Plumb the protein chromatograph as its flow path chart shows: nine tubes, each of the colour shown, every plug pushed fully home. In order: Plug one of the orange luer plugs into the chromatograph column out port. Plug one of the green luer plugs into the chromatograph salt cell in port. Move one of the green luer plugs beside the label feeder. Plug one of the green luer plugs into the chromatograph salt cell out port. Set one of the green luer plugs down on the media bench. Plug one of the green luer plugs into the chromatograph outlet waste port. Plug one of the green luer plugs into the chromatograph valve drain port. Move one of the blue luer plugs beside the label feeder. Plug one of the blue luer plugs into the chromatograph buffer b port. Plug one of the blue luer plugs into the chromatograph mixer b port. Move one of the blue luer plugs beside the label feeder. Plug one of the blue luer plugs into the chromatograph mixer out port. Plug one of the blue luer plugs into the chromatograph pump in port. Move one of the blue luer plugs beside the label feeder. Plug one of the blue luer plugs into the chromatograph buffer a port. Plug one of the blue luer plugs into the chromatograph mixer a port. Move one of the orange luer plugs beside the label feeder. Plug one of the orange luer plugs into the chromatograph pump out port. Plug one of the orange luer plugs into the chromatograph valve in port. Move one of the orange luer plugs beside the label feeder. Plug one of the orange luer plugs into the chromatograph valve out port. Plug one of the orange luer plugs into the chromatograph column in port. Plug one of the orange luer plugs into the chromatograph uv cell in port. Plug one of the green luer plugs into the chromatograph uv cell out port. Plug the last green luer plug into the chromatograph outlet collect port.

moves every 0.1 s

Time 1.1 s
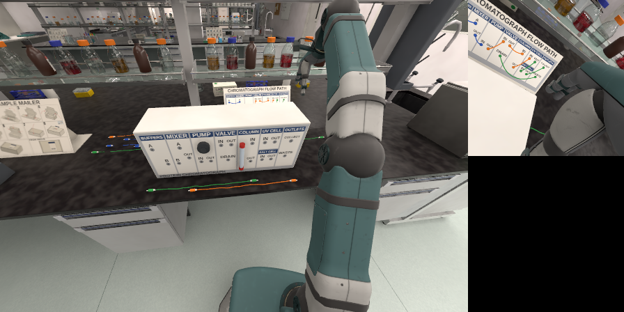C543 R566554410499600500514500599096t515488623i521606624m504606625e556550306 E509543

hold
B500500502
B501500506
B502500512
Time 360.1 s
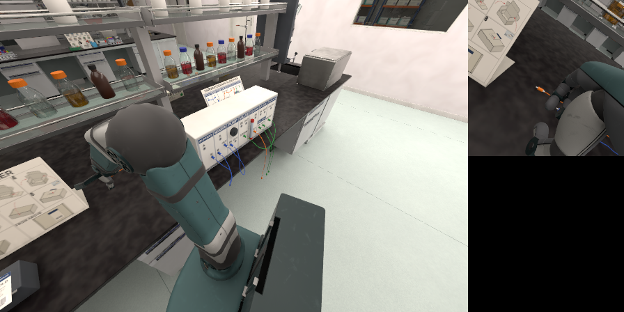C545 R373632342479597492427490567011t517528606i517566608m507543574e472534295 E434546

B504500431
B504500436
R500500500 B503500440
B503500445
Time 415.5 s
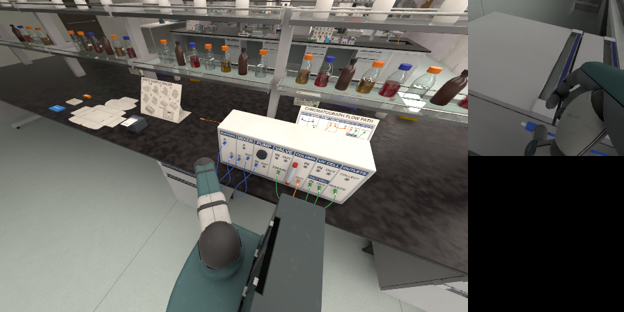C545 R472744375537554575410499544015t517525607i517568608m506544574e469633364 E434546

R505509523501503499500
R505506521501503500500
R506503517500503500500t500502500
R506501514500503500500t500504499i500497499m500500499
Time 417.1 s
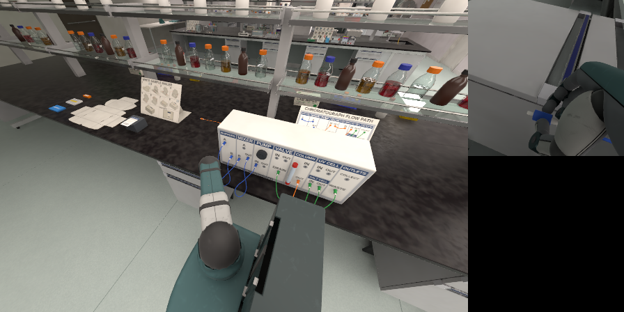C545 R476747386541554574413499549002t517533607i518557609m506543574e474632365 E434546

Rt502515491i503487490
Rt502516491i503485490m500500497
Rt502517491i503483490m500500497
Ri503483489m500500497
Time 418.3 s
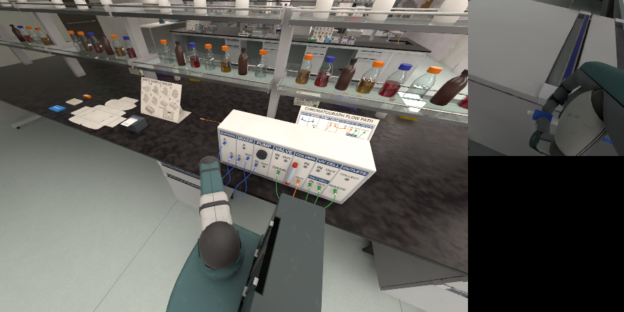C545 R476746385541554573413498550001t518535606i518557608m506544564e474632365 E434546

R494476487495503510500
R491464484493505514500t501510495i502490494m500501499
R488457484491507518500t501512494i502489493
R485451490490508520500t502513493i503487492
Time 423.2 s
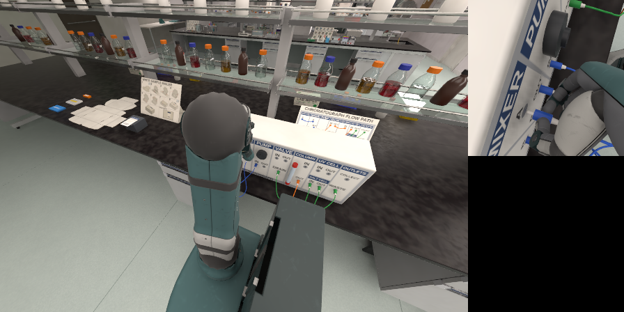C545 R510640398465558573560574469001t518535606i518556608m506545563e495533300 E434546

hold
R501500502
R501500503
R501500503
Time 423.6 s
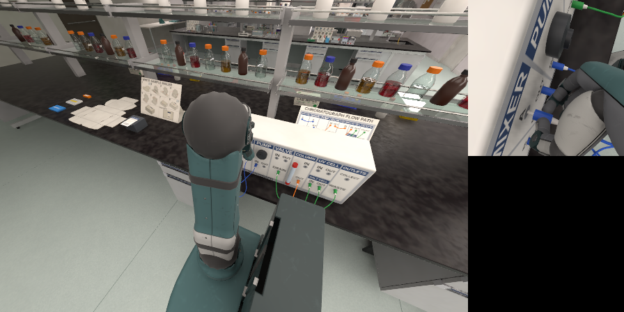C545 R511640399465559573560574470001t517535606i518556608m506545563e495533301 E434546

hold
hold
R501499503
R501499504
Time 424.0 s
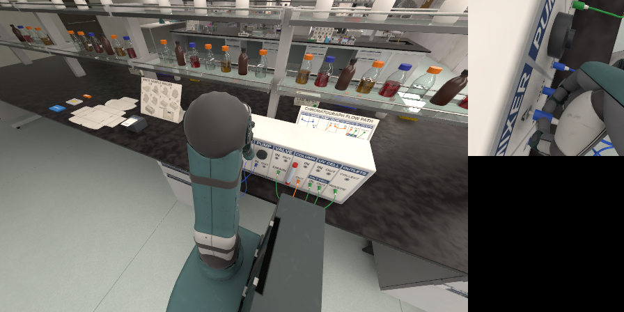C545 R511640400465559573560574470001t517535606i518556608m506545563e496533301 E434546

R502499505t503517490i504483487
R502500506500500500500
R502500507
R502500508
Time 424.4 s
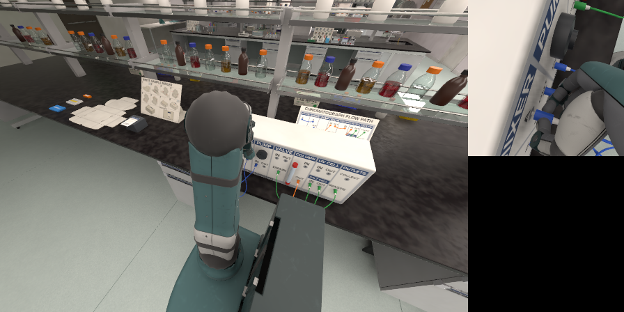C545 R512640401465559573560574469001t517535606i518556608m506545563e496533303 E434546

R503499509
R503499509
hold
hold
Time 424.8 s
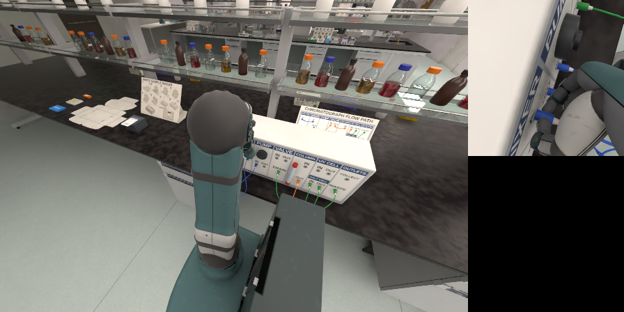C545 R512640402465559573560574469001t517535606i519556608m506545563e496534304 E434546

hold
R501499504
R500499502t503513494i503487491
Rt501505498i501495497
Rt500499500i500501500
R500500502t500496500i500503500
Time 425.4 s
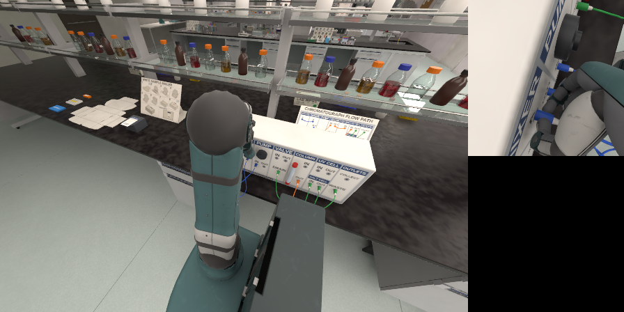C545 R512640402465559573560574469002t516534606i518558608m506545563e496534303 E434546

Rt500494501i500505500
Rt500492500i499509499m500499505
Rt501496501i499507500m500498507
Rt501499500i499504500m500499509
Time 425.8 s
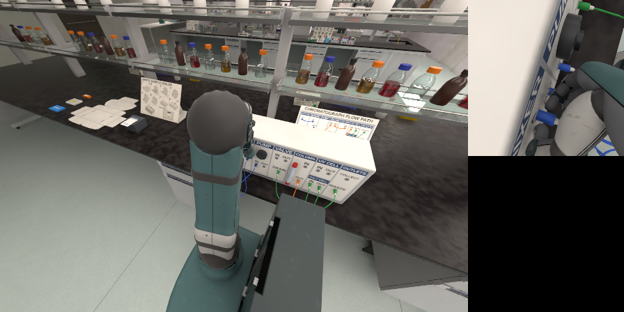C545 R512640402465559573560574469012t517527606i518566608m506543568e496534303 E434546

hold
Rt500501500m500501504
R500499499
R500498496m500500502
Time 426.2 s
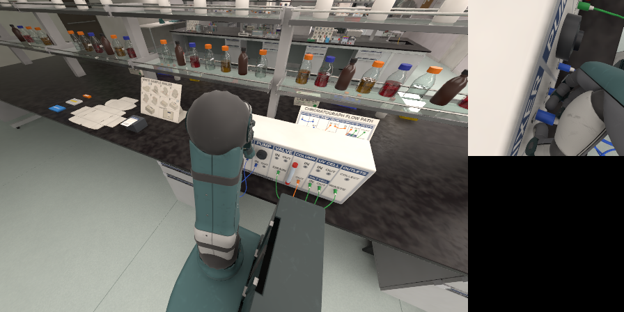C545 R512640402465559573560574469012t517528606i517566608m506544573e496534303 E434546

R501496492
R502492484500501500500
R500488477
R487484476501496499500
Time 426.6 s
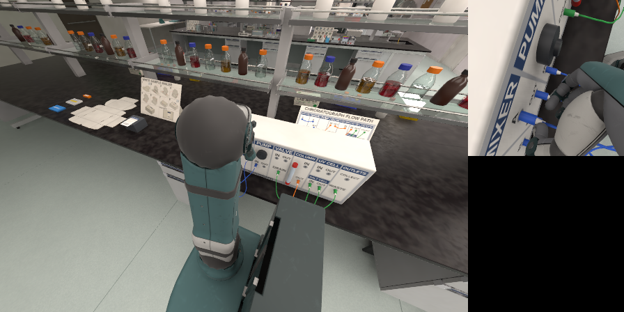C545 R511636394466559573560574469011t517528607i517566608m506543574e494532296 E434546

R473482480502489497500
R464483487502484496500
R460484491502482496500
R459485493502482496500
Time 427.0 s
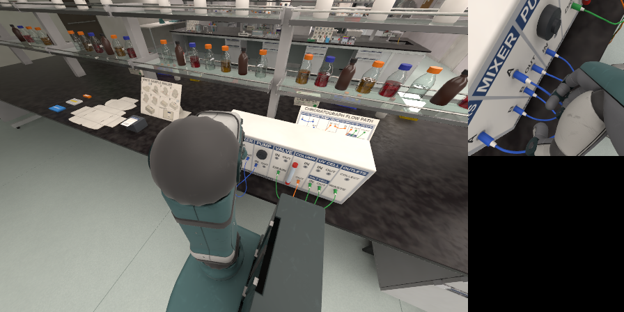C545 R497629388453559566570571487011t517528607i517566608m506543574e492531282 E434546

R459487493502482496500
R460489494503482496500
R461491494503481496500
R462493493503481495500
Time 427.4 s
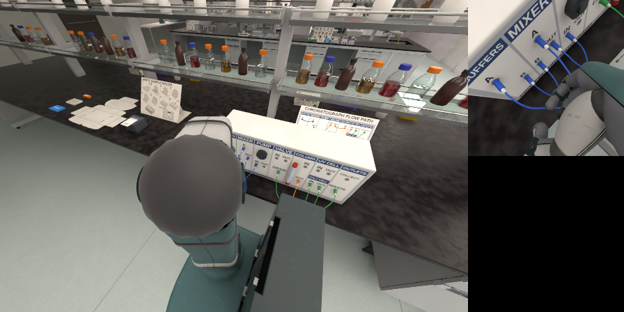C545 R481625385441560554575566509011t517528607i517566608m506543574e492532275 E434546

R464495492503482495500
R465496492503482495500
R467497492502482495500
R468499491502482495500
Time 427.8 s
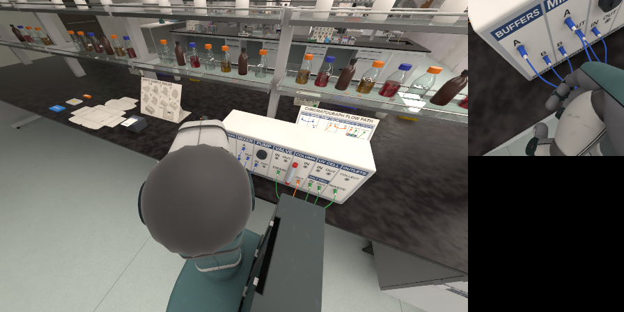C545 R468623381433563540574559531011t517528607i517566608m506543574e494532271 E434546

R469500491503482495500
R470501490503482495500
R470502490503482495500
R471502490504482495500
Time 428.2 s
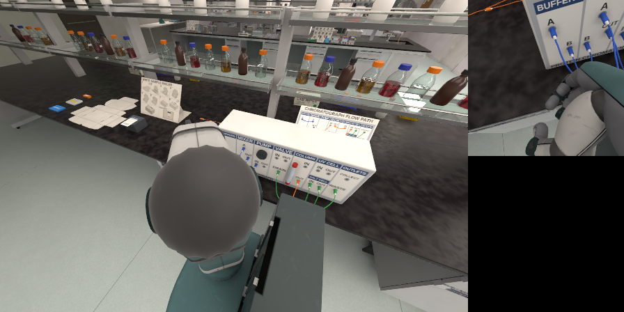C545 R456624376430567525568551553011t517528607i517566608m506543574e495532271 E434546

R471502490504483495500
R472501490504483495500
R472501490504483495500
R472502489504482495500
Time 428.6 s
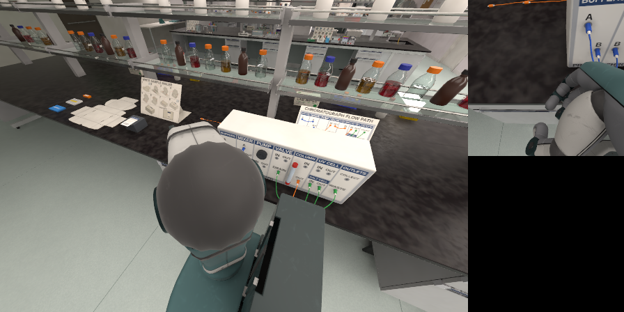C545 R445625371431571511555543572011t517528607i517566608m506543574e496532272 E434546

R472502488504482495500
R472501488504483495500
R472501489504483496500
R472502489505483496500
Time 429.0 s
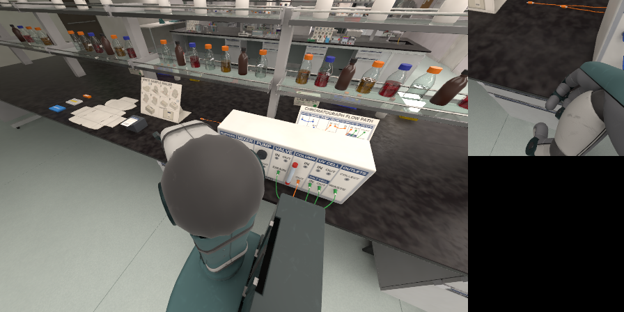C545 R434626367435576499538534586011t517528607i517566608m506543574e497532275 E434546

R471502489505483495500
R471502488505482495500
R471502488505483496500
R471502489506483496500
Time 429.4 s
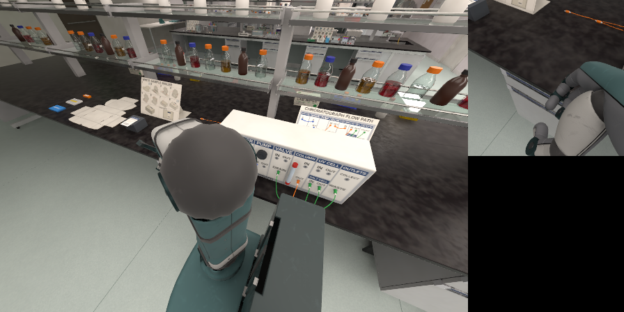C545 R423627362442581489517525595011t517528607i517566608m506543574e495531279 E434546

R471501489506483496500
R470502488506483496500
R470502488506483496500
R470502488506483496500
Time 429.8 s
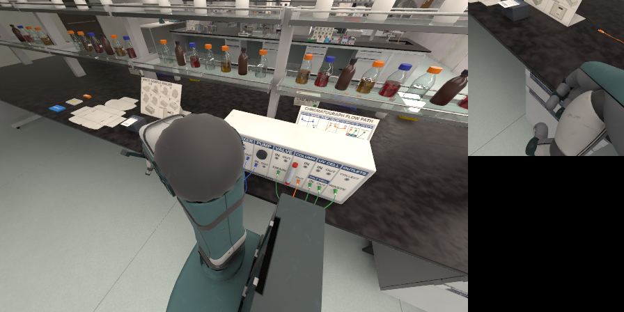C545 R413628358451585484496516599011t517528607i517566608m506543574e492531283 E434546

R470501488507483496500
R470501488507483497500
R470502487507484497500
R470502487507484497500
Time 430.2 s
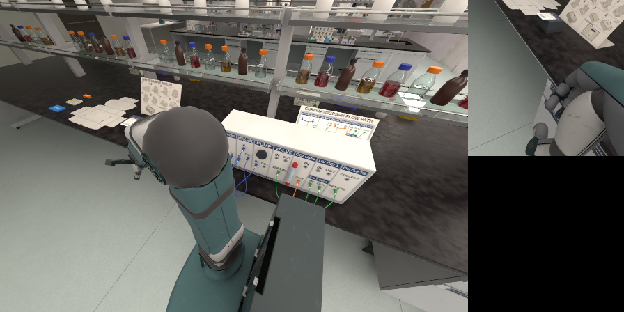C545 R399629352461590482469506595011t517528607i517566608m506543574e488531287 E434546

R470502487507483496500
R469502487507483496500
R469502486508484497500
R469502486508484498500
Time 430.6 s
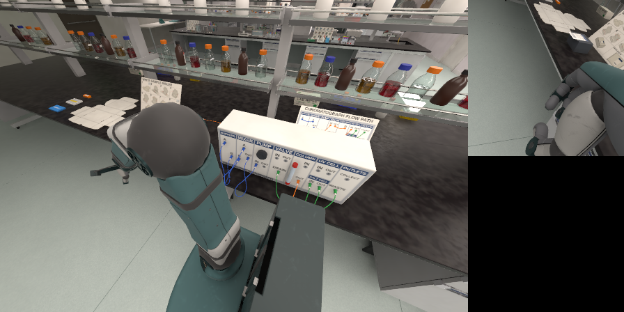C545 R387630347471594484447498585011t517528607i517566608m506543574e481532291 E434546

R470502486508484498500
R471502487508485498500
R473502487507486498500
R478502489506489498500
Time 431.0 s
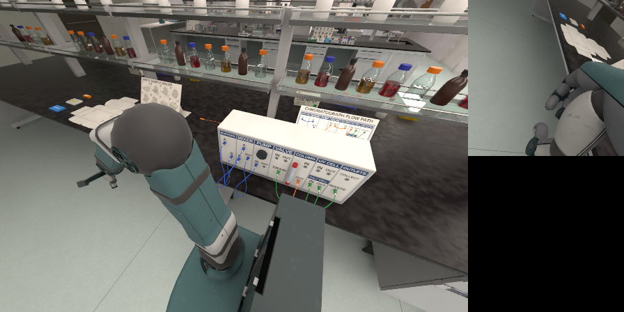C545 R376631343478597489430492571011t517528607i517566608m506543574e474534294 E434546

R484501492504492499500
R491501495502496500500
R497500498
hold
hold
